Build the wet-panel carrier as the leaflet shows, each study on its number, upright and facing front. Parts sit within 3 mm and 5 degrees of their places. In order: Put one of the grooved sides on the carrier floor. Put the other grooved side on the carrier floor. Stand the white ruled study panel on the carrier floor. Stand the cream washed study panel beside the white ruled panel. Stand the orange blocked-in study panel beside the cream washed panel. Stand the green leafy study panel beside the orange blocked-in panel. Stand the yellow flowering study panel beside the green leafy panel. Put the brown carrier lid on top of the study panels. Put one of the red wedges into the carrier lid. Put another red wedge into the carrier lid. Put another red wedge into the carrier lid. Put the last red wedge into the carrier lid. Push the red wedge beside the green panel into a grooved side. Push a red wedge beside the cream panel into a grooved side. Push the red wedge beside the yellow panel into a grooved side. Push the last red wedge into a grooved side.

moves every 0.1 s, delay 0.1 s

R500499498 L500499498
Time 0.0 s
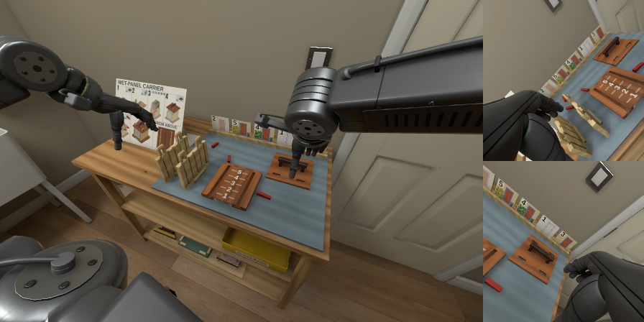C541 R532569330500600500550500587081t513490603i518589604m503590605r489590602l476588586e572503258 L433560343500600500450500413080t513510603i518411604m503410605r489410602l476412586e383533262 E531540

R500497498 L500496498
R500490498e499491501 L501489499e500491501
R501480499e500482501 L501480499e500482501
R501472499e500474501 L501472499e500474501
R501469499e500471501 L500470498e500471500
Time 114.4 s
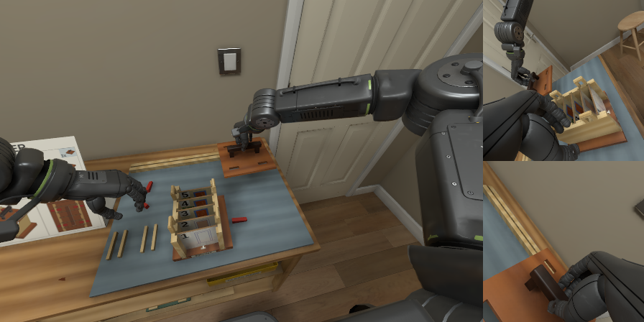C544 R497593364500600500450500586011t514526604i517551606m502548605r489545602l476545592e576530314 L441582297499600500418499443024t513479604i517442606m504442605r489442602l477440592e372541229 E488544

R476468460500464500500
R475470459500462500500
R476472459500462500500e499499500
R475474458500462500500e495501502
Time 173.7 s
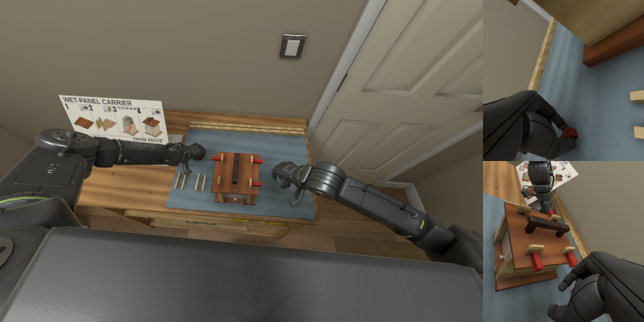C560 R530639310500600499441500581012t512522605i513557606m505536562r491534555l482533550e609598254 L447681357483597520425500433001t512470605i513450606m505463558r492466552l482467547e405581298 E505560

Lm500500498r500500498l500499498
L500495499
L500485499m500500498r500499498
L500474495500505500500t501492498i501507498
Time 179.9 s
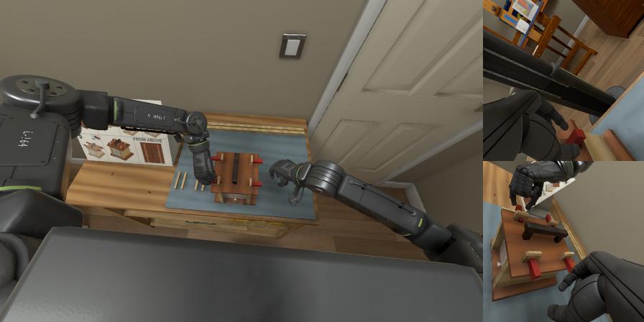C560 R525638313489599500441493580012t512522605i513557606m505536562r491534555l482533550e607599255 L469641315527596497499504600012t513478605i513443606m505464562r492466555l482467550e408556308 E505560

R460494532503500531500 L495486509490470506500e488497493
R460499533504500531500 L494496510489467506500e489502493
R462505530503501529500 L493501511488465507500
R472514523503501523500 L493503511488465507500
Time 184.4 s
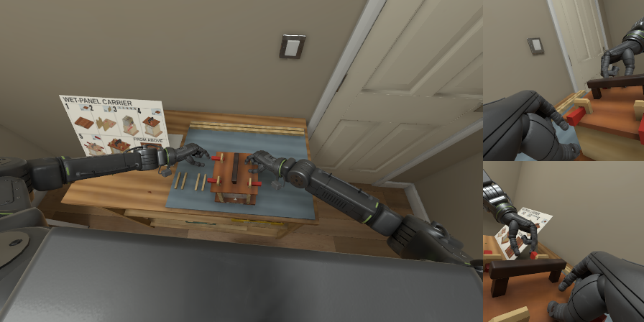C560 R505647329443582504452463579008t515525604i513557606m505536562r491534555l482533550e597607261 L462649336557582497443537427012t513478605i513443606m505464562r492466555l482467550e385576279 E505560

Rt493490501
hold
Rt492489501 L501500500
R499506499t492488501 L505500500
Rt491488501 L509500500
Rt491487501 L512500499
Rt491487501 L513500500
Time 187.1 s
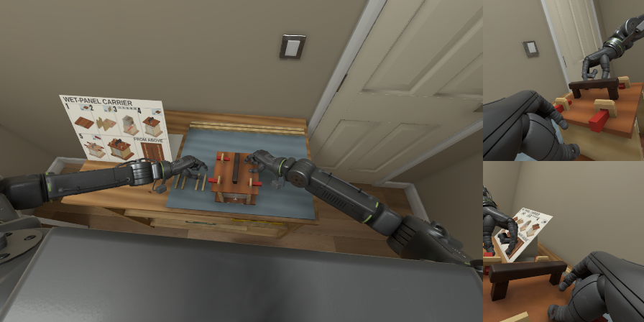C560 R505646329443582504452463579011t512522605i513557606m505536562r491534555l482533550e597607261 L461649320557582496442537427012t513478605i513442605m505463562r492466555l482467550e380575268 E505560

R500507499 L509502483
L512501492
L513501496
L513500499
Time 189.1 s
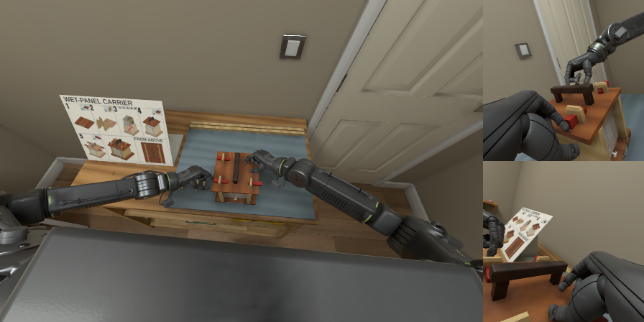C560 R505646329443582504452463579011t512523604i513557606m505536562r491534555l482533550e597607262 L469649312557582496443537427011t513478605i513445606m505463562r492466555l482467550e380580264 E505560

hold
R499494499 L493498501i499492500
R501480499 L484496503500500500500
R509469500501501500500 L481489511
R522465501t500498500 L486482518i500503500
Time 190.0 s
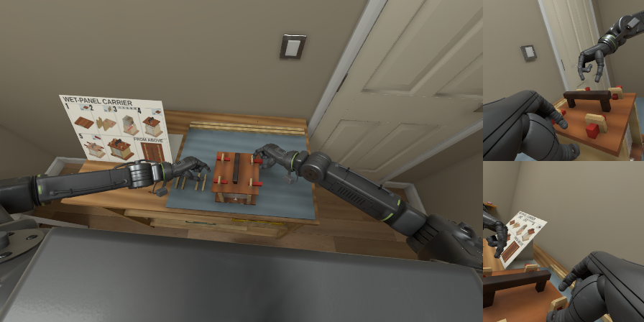C560 R517638330443582504451463579015t511519605i513557606m505536562r491534555l482533550e609596261 L468642321557582496443537427013t513478605i512442606m505464562r492466555l482467550e381574272 E505560

R531530508t501502500 L541496527
R509527505 L528510519
R495518501 L515521509
L506523503
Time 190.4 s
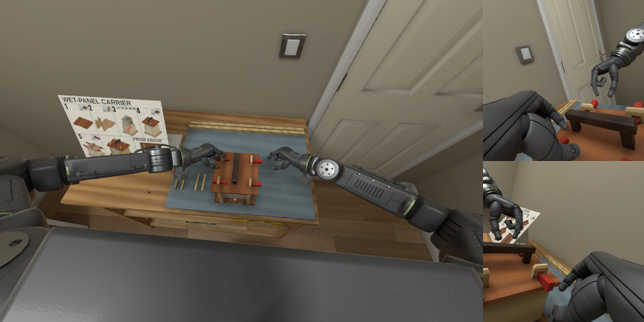C560 R525647332442582504452463580012t512522605i513557606m505536562r491534555l482533550e608595261 L480640329557582496442536427012t513478605i512443606m505464562r492466555l482467550e386578280 E505560

L502517500
hold
hold
L500501499
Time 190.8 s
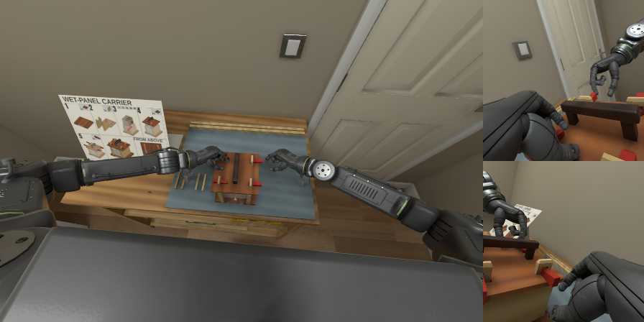C560 R524648332443582504452463580012t512522605i513557606m505536562r491534555l482533550e608595261 L481646330557582496442536427012t513478605i512443606m505464562r492466555l482467550e389582281 E505560

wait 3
Lt499500499
L500501499
L499501499t499501499
hold
Lt499501501
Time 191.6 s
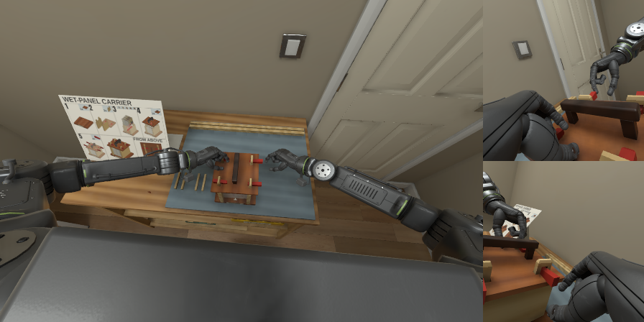C560 R524648332443582504452463580012t512522605i513557606m505536562r491534555l482533550e608595261 L481646330557582496443536427011t513477604i512443606m505464562r492466555l482467550e389582280 E505560

hold
Lt499502501
hold
L500501499
L501503499
L501505499t498503501
L501505499t498504501
L500505499
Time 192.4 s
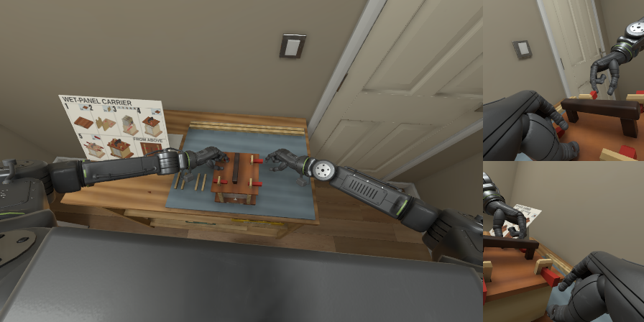C560 R524648332443582504452463580012t512522605i513557606m505536562r491534555l482533550e608595262 L481646330557582496443536427010t514475604i512443606m505464562r492466555l482467550e389582281 E505560

L501505499t496507501
Lt495508501
Lt494510501
Lt494511501
Lt493512502
hold
Lt492513502
hold
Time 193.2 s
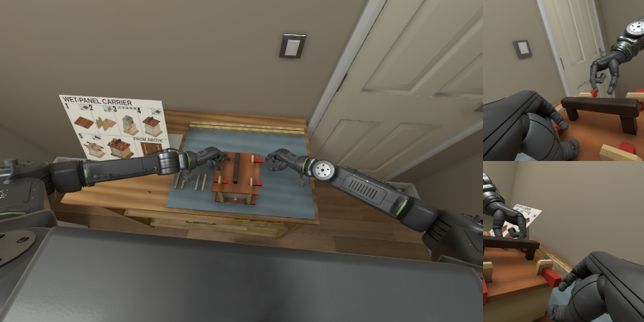C560 R524649332443582504452463580012t512522605i513557606m505536562r491534555l482533550e608595262 L481647330557582496443536427008t515474604i512443606m505464562r492466555l482467550e389582281 E505560

R496499500e501494507 L501505499t491514501
R492499501e499494511 L501506499t491515501
R489499501e498495512 Lt491515501
R489499501e496499509 Lt491515501
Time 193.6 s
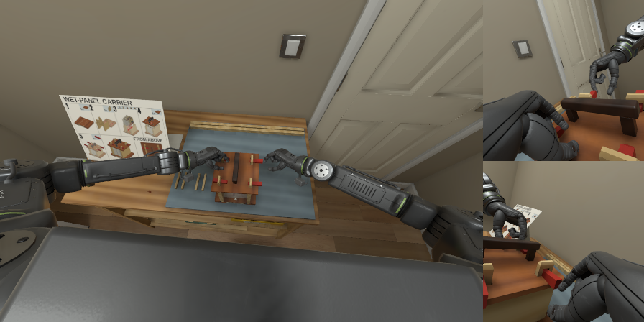C560 R522649332443582504452463580012t512522605i513557606m505536562r491534555l482533550e608594265 L481647331557582496443536427009t514475604i512443606m505464562r492466555l482467550e389582281 E505560

R489499501e495503505 Lt490516501
R489499502 Lt490517501
R488500502 L501505499
R488501501i500503500 Lt490517501
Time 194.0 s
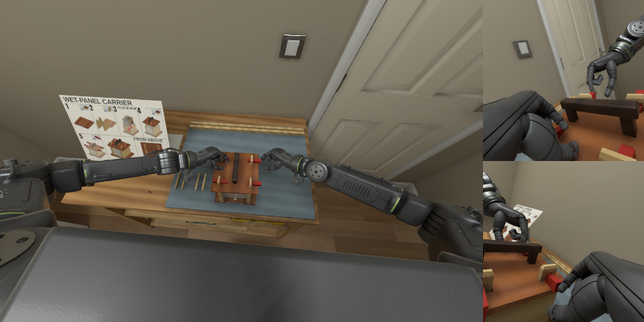C560 R519648333443582504453463580010t512522605i513553605m505536562r491534555l482533550e606595266 L481647331557582496442536427010t513476604i512443606m505464562r492466555l482467550e389582281 E505560

R489501501 Lt490517501
R492500500i499506501 Lt491517501
Ri499507502
Ri499508502 L501506499
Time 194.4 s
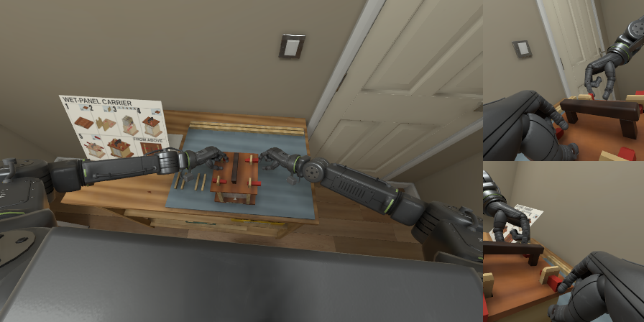C560 R517648333443582504453463580010t512522605i513552604m505537562r491534555l482533550e605597266 L480646331557582496442536427011t512477604i512443606m505464562r492466555l482467550e388582281 E505560

Ri499509502 Lt491517501
Ri500508501 Lt492517501
Ri500508501 L500506499t492517501
Ri500509501 L500506499
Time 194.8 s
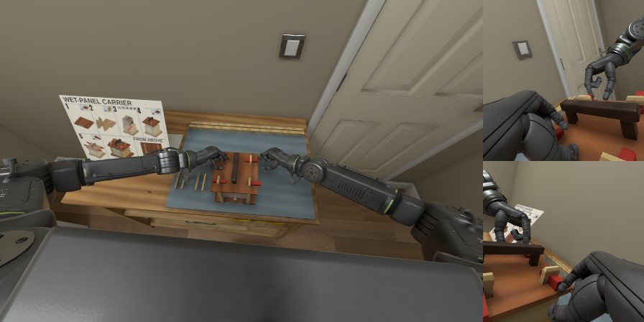C560 R517648333443582504453463580011t512522605i513555605m505537563r491534555l482533550e604597266 L481646331557582496442536427012t512478604i512443606m505464562r492466555l482467550e388582282 E505560

Lt493516501
R497500500
R495500500i499509501
L500506498
R495500500 Lt494515501
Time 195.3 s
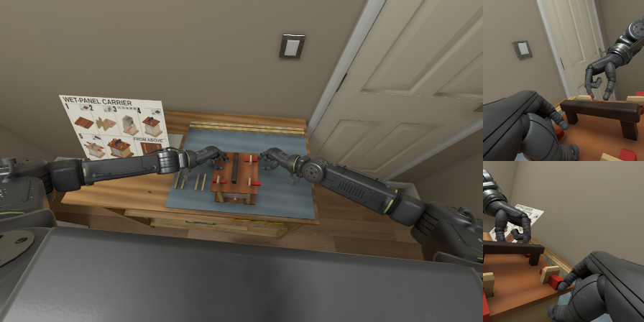C560 R517649333443582504453463580011t512522605i513555605m505537563r491534555l482533550e604597266 L481646331557582496442536427012t511478605i512443606m505464562r492466555l482467550e388582282 E505560

hold
Ri500510501 L500506499t495515501
hold
Lt496515500
R498499499i500510502
R506499499
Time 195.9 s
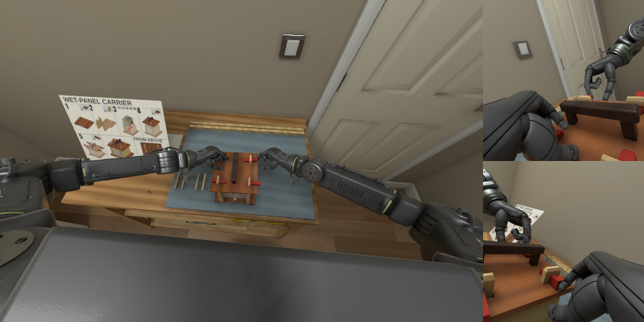C560 R516649333443582504453463580011t512522605i513556605m505537563r491534555l482533550e604597266 L480646331557582496442536427013t511478605i512443606m505464562r492466555l482467550e388582281 E505560

R515498496i500511502 Lt496514501
R520498488e515490488 Lt497513501
R520499477i499502500e517492479
R513499462i499493499e516497469 L500505498
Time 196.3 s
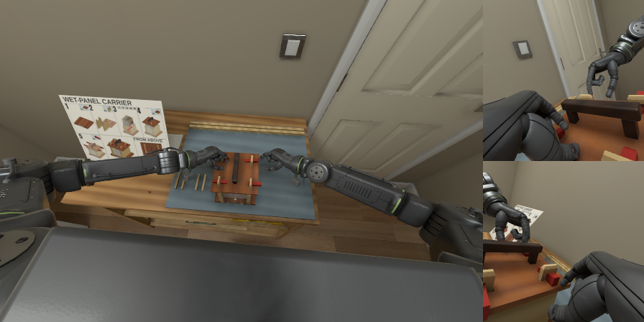C560 R522648330443582504452463580016t512522605i513566607m505537563r491534555l482533550e609594263 L481646330557582496442536427012t514478604i512443606m505464562r492466555l482467550e389582281 E505560

R504499452i500491499e512503460
R498499447e508509453 L501506498
R495499449e503512452 Lt493514500
R492500461e499512462
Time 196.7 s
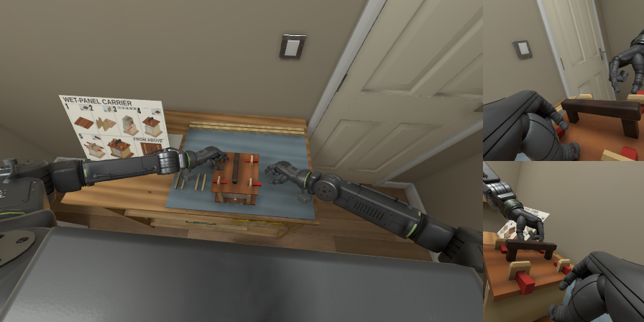C560 R523648317443582504452463580012t512522605i513558606m505537562r491534555l482533550e612595253 L481646331557582496443536427011t514477604i512443606m505464562r492466555l482467550e389582281 E505560

R490501475e495512475
R489502489e492513487
R488501496e490513493 L500506499
R488501500e490512496
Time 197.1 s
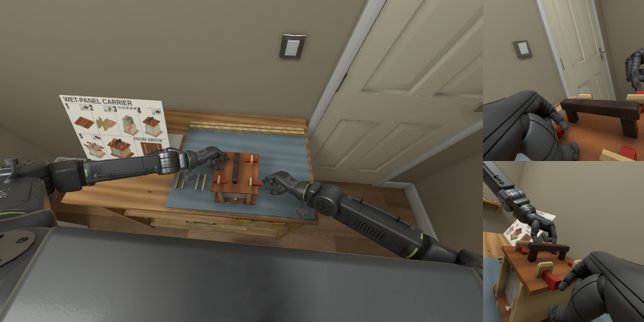C560 R520648309443582504452463580012t512522605i513557606m505537562r491534555l482533550e610600243 L481646331557582496442536427011t514477603i512443606m505464562r492466555l482467550e389582282 E505560

R488500501e490511498
R488500501e490511498 Lt493514502
R488500501i500502500e490511499
R490500500e492508499
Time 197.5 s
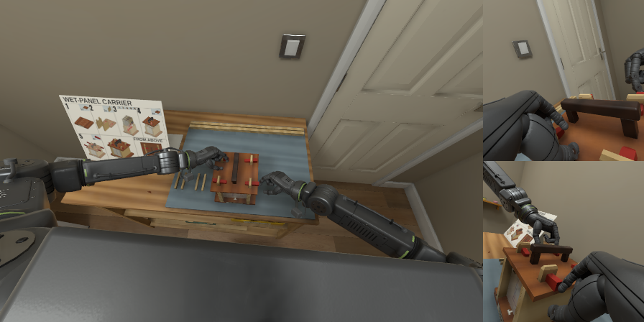C560 R517648309443582504453463580010t512522605i513553605m505537562r491534555l482533550e607603242 L481646331557582496442536427011t513477603i512443606m505464562r492466555l482467550e389582282 E505560

R493500500i500505501e495505500
Re497502500 Lt492514501
Ri499506501
Ri500506501 L501505499
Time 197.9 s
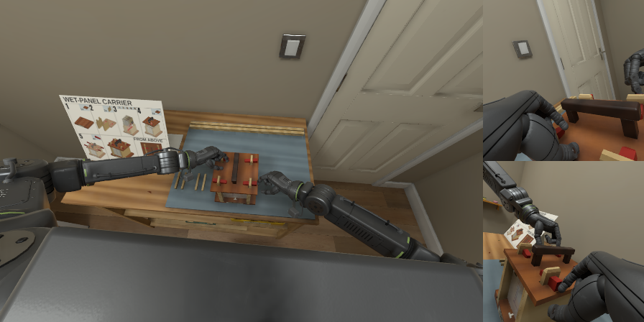C560 R516649309443582504453463580010t512522605i513554605m505537562r491534555l482533550e606605242 L481647331557582496442536427011t513477604i512443606m505464562r492466555l482467550e389582282 E505560

Ri500507501
hold
R503498499i500507501 L501499499
R511495498500500500500 L501487499501500500500
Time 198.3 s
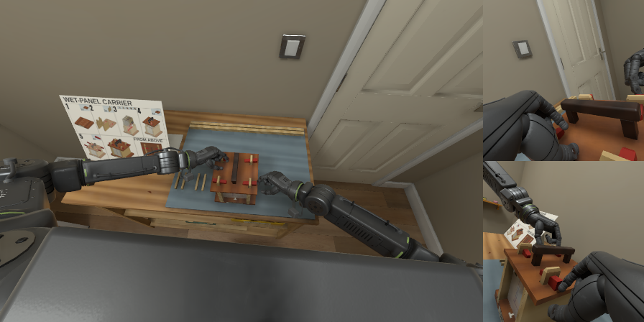C560 R515649309443582504453463580011t512522605i513555605m505537563r491534555l482533550e606605242 L481646331557582496442536427012t513477604i512443606m505464562r492466555l482467550e389582282 E505560

R519488496t500495500i500512501 L496474497t493520500i500495499
R522477492t500489500i500510500 L487464495t496524498i500489499
R521466487t500486500i500509500 L477458491t503509499i500487500
R518459484 L469457489t506498500
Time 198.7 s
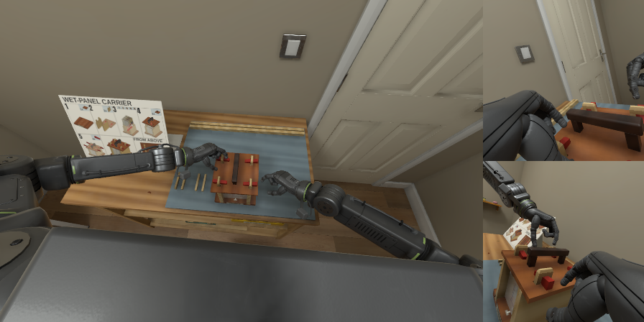C560 R521644307443582504453463580023t512516605i513568606m505537563r491534555l482533550e611600240 L479639329557582497442536427036t506499604i512436605m505463562r492466555l482467550e386578280 E505560

R515461485 L468461489t506492501
R511467488 L471468491
R507477493500500500500 L479478494
R504487496
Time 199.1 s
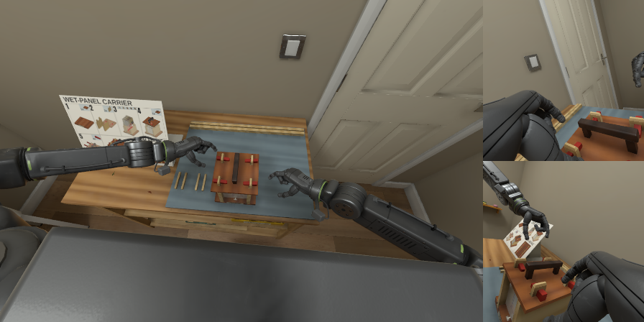C560 R526632304443582504453463580033t512508605i513571606m505537563r491534555l482533550e617591237 L469627327557582497443537427034t512493605i512429606m505463562r492466555l482467550e379564276 E505560

hold
L499498498
hold
hold
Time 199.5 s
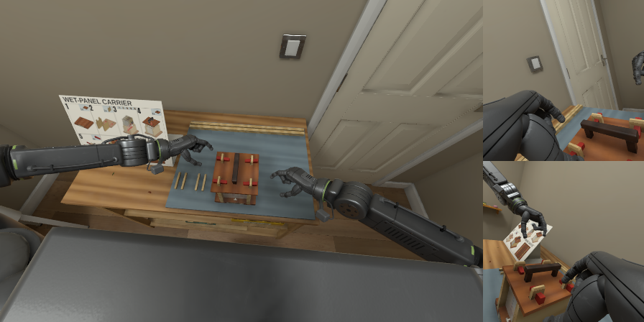C560 R527630303443582504453463580033t512508605i513571606m505537563r491534555l482533550e619589236 L467625326557582497442537427033t512492605i512429606m505463562r492466555l482467550e378560274 E505560

hold
hold
hold
hold
